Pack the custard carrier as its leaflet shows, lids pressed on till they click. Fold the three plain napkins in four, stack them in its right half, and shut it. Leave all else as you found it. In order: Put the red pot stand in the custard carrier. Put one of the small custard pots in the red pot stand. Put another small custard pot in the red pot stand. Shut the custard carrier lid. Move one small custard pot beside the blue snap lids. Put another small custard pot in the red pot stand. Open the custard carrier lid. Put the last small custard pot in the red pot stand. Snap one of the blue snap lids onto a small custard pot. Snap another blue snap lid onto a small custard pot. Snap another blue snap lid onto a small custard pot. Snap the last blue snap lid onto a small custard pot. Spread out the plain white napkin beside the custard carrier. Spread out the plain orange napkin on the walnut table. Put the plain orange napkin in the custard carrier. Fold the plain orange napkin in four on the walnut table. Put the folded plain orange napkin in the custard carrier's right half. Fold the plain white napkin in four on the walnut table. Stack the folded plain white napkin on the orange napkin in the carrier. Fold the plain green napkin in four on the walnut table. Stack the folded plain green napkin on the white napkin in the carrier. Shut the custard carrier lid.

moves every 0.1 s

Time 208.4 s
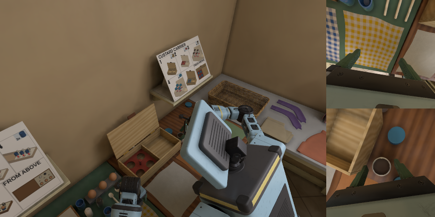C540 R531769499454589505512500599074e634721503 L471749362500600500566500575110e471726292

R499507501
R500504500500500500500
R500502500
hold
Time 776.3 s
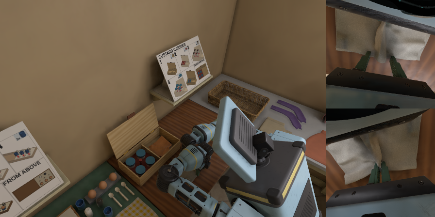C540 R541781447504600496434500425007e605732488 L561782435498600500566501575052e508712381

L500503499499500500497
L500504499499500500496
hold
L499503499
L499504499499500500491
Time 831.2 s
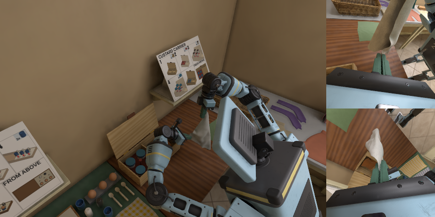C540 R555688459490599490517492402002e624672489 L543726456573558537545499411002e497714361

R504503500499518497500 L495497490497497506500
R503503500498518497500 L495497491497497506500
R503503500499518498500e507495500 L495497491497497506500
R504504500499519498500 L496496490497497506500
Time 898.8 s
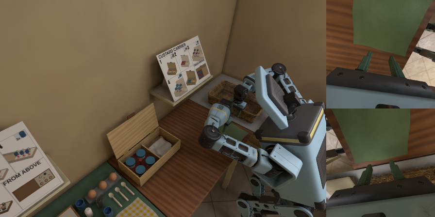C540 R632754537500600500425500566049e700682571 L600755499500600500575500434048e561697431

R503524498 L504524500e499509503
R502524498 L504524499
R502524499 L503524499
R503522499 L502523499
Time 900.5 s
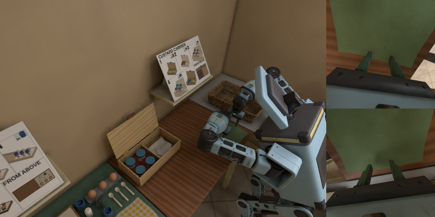C540 R634775535500600500425500566049e695690573 L602776498500600500575500434048e561707434

R500511500 L500511500
R501512500 L500512499
R501511500 L500510499
R500508500 L500508500
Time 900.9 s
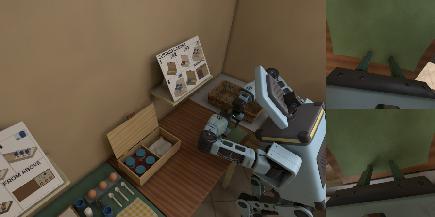C540 R635780536500600500425500566049e694693573 L602781498500600500575500434048e561709434

R500505500 L500505500
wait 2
R500500500
hold
L500501500
R500502500 L500503500
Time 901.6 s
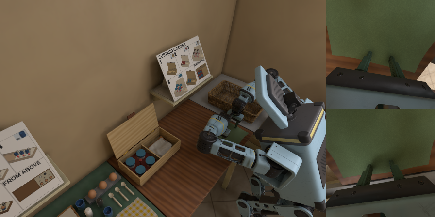C540 R635781536500600500425500566049e694693573 L602782498500600500575500434048e561710434

R500504500 L500505500
R500505500 L500505500
R500505500499501500497 L500505500499500500497
R500504500 L500504500499500500496
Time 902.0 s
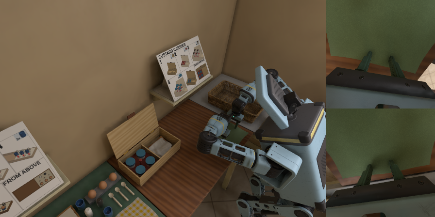C540 R634782536500600500425500566046e694694574 L602783498500600500575500434046e561711435

R500504500500500500500
L500504500500500500503
R500503500
hold
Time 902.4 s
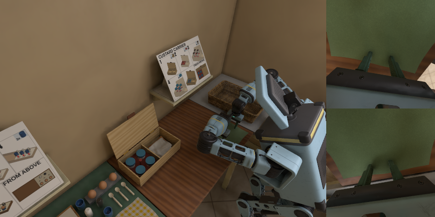C540 R634782536500600500425500566046e694694574 L602783498500600499575500434047e561711435

R500503500499500500503
hold
R500503500500500500497
hold
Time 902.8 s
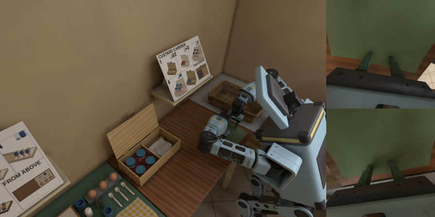C540 R634782535500600500425500566046e694694574 L602783498500600499575500434047e561711435

hold
R500503500499500500492 L500504500500500500490
L500504500500500500490
L499503500
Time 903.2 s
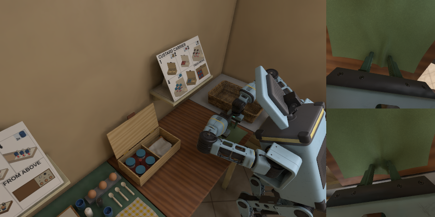C540 R634782535500600500425500566038e694694574 L602783498500600499575500434038e561711435

L499503500
R500504501500500500493 L499504500500500500494
hold
R501503500
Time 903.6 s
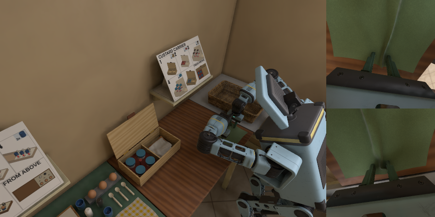C540 R634782535499600500425500566031e694694574 L602783498500600500575500434032e561711435

hold
R500503500500500500494 L500503500500500501493
hold
R500504501 L499504500500500500500
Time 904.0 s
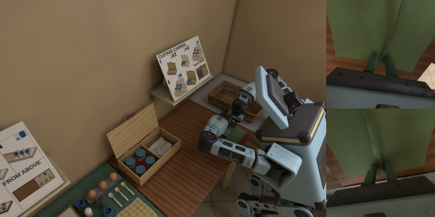C540 R634782535499600500425500566025e694694574 L602783498499600500575500434025e561711435

hold
R500503501500501500492 L499504500500500500493
L499503500
hold
hold
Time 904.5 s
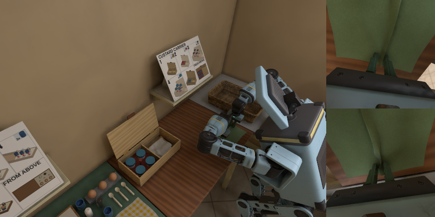C540 R635782535500600500425500566018e694694574 L602783498500600500575500434018e561711435

R500503500500500500493 L499504500500500500492
hold
R500504501499500500494 L500504500500500500494
R500504501499500500494 L500504500500500500494
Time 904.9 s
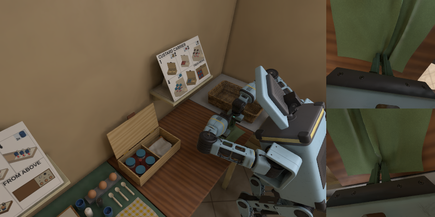C540 R634782535499600499425500566007e694694574 L602783498500600500575500434008e561711435

hold
R500503501
L499503500
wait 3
R501502500 L500502500
R501500500501499499500 L500501500
R500499501 L500499500
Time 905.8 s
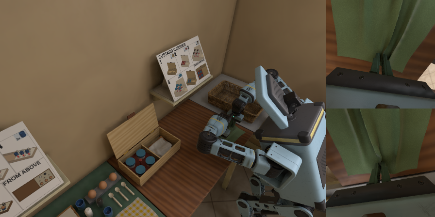C540 R635782535500600500425500566006e694694574 L602782498500600500575500434008e561711435

R500496500 L500496499
R501492500500499500500 L500494499
R501489500 L500491499500500500495
R501487499500499500500 L501487499
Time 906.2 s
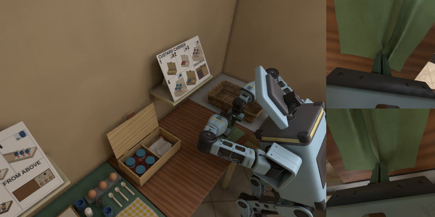C540 R635778536500600500424500565002e695693573 L602779498500600500575500434002e561710434

R501485499500498500500 L501485499
R501484499 L501484499
R501484499500499500500 L501484499
R501485499500498500500 L501484499
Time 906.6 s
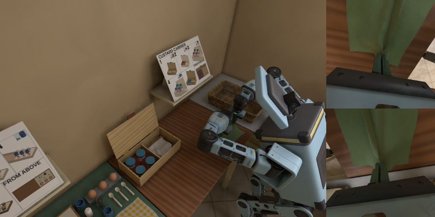C540 R635771535500600500423500563002e697689573 L603773497500600500575500434002e561706433

R502484499 L502483499499500500500
R502484498499498499500 L503484498
R503484497 L504484497499500499500
R503483497500499499500 L503483496e501489497
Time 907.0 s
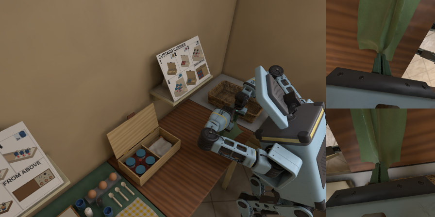C540 R636764534501600500421501561002e699686573 L604765496500600499575499434002e561703433

R504483496499498499500 L504483496499500499500e501487497
R504483497499498499500 L504483497499500499500
R504484497499498499500 L504484497499500499500
R504485496499498498500 L505485496499500499500
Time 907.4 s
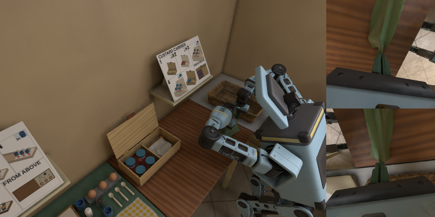C540 R638757533502600498419503559002e702683572 L605758495502600498575497434002e561698432

R504486495 L505486496499500499500
R505487495499499499500e504492497 L505487495498500498500
R506489495498499498500e504492497 L506489495
R505491496498499498500e503496499 L505491496499500499500
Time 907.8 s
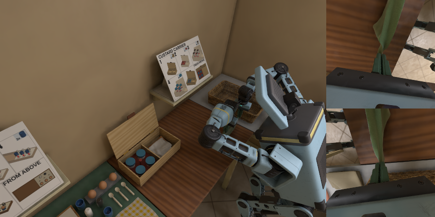C540 R640751531504600497418505557002e703680571 L607752493504600496575495434002e562696431

R503494497499499499500 L504494497499500499500
R502497498 L502496498
hold
hold
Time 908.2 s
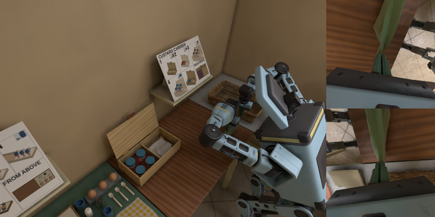C540 R641749529505600496418507556002e704680571 L609750492505600495575493434002e562694431

hold
hold
hold
hold
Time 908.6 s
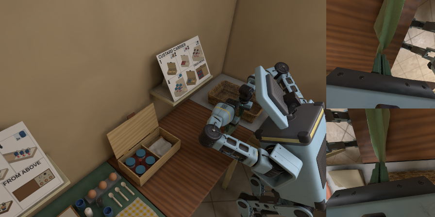C540 R641749529505600496418507556002e704680571 L609750492505600495575493434002e562694431

hold
hold
hold
hold
R501500500 L501501499500500499500
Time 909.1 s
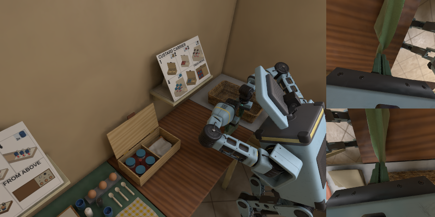C540 R641749529505600496418507556002e704680571 L609750492505600495575493434002e562694431

R502501499 L502502499
R503503498 L503503498
R503504497499500499500 L504504497499500499500
R504505497 L504506497
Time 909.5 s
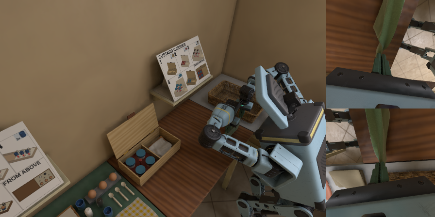C540 R643750528506600495418508556002e704680571 L610751491506600494575492434002e562695431

R503506498499500499500 L503506498499500498500
R501506500498500498500 L500506499499500498500
R498506502497500497500 L498506501498500497500
R496507503497500497500 L496506503497500497500
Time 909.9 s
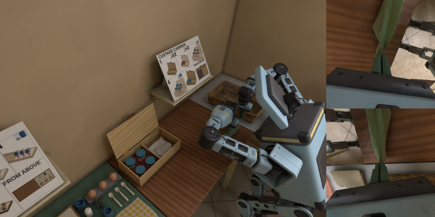C540 R643753528509599492418512556002e703682572 L611754491509599493575488435002e561698431

R495507505498501497500 L494506505497500497500
R494506506497501496500 L494506506497500497500
R493505506497501496500 L494506506497500497500
R493505506497501496500 L493506506497500496500
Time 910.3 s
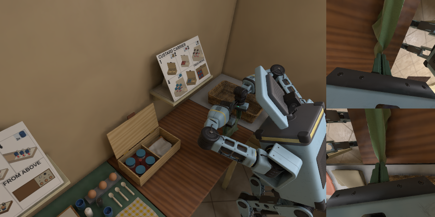C540 R640756531515598487420519557002e700685572 L608757493515598487574481435002e561701433

R492506507497502496500 L492505507497500496500
R491505507497502496500 L491505507497500496500
R492505508497501496500 L491505508497500496500e501503504
R492506508497501497500 L491506508497500497500
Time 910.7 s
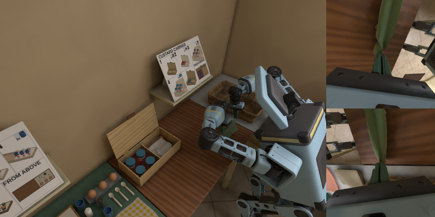C540 R636758534521596482423527557002e696688572 L604759497521596483572473437002e562704435

R492507508498502497500 L492506508497500497500
R492508507498502497500 L492508507497500497500
R491509507498501497500 L492509507498500497500
R492509507498501497500 L492509507498500498500
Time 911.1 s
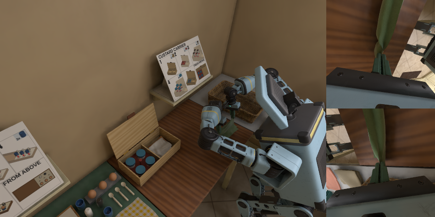C540 R632762538525594478425533558002e692692572 L600763500525594479571467438002e562707438

R492509507499501497500 L492509507498500498500
R492510508499501498500 L492509507498500498500
R492510508499501498500 L492509507498500498500
R492510507 L492510507
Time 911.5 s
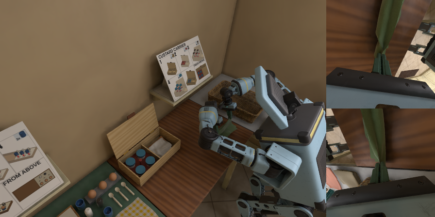C540 R629766541528593476428537558002e687695571 L597767503528593476570463439002e564710441

R492509507500501499500 L492510507
R493510507500502500500 L492510507
R493510507501502500500 L492511507
R492510507 L492511507
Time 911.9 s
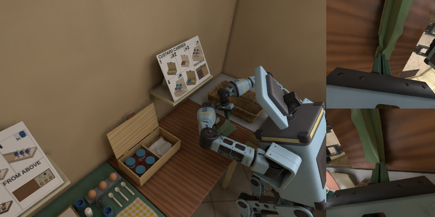C540 R625770544528593476429537560002e684698571 L593772506528593476570463439002e565713443

R492510506501501501500 L492510506501500501500
R493510506 L493510506501500502500
R493510506502501502500 L493509506502500502500
R493510507503501502500 L493509506502500502500e502500504
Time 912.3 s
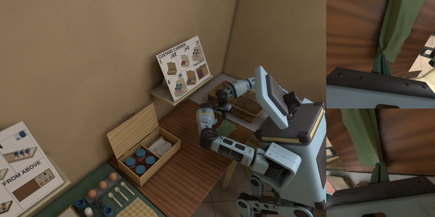C540 R622774546526594477429535562002e682701570 L590775508526594477570465438002e566715445

R494509506503500503500 L493509506503500503500
R494508505503500503500 L494508506503500503500
R495508505502500503500 L495508505502500503500
R496505504502500502500 L496505503502500502500
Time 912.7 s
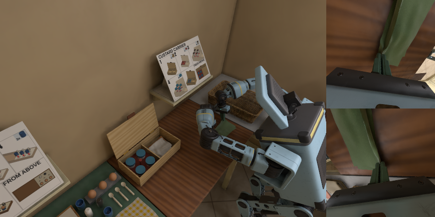C540 R620778549521596481428529563002e681702570 L587779511522596481572471437002e566716446

R498503503 L498503502
L499502501
R499501500500500501500 L499501501500500501500
L500500500
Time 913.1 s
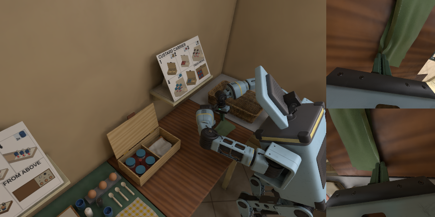C540 R619779549521596482428527563002e681702570 L587780512521596482572472437002e566716446

R500500500500500500500
hold
R500500500500500500504 L499500500500500500514
L499499500500500500504
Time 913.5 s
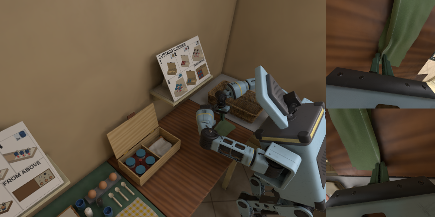C540 R619779549521596482428528563003e681702570 L587780511521596482572472436016e566716446

R500500500500500500508
R499500500 L499499501500500500497
R499499501501500500508 L499499501501500501516
R498498501501500501500 L498498501
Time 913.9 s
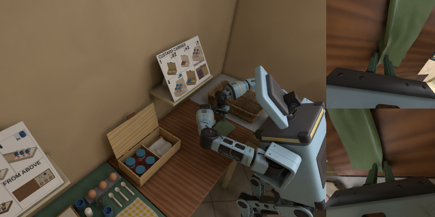C540 R619779550521596483428527564019e681702569 L586780512520596483572474436018e566716445

R498498501501500502505 L498497502501500501505
R498496502502500502500 L497496503501500502500
R497494503502500502504 L497495503502500503504
R497493503502500502500 L498493502502500503500
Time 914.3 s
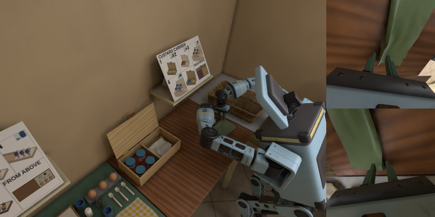C540 R617777550517597485427523564028e681701570 L585777513517597485573477436027e566714445

R498491502502500503504 L498491501503500502504
R499488500503500504500 L499488500503500503500
R501485499504500504503e507485500 L501485499503500504504
R503484498504500504500e508483500 L503484498504500504500e496485492
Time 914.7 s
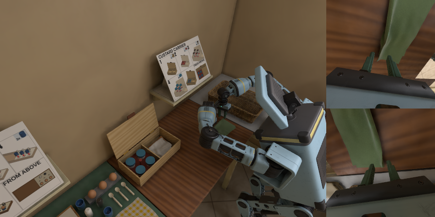C540 R617771550512599490426516565035e684696570 L585772513512599490574484435035e565711443

R504484496503500504503 L504484496504500504500
R507484494503500504500 L506484493503500504500
R510485491503499503500 L509485490503500503504
R512486489502499502500 L511486487502500503500
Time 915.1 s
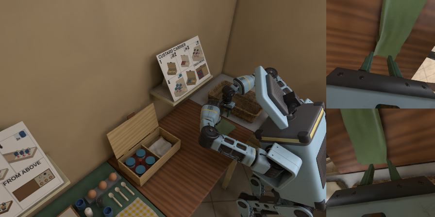C540 R621764547506600495425508565038e689690570 L588765509506600495575492434039e563705439

R514487488502499502504 L513487486502500503500
R515487488502499503500 L513488485502500502500
R515487487502499503500 L513488485502500502504
R514488487502499502500 L512488486502500502500
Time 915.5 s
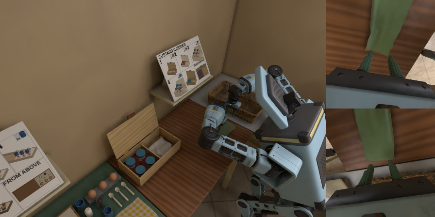C540 R628758542502600498423503564042e696685571 L594759503502600498575497434043e561701434

R513489489502499502500 L511489487502500502500e499490492
R510492492501499501500 L508492490e500490494
R506495495500499500503 L506495494
R502498498 L503498498500500500500
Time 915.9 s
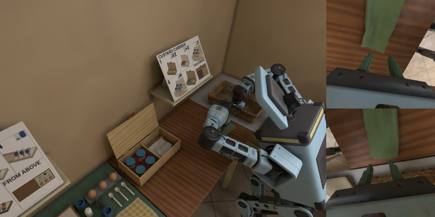C540 R631755539501600500423501563045e699683571 L597756499500600500575500434043e561698431

R501500499500500500500
R500500500 L500500500
hold
hold
hold
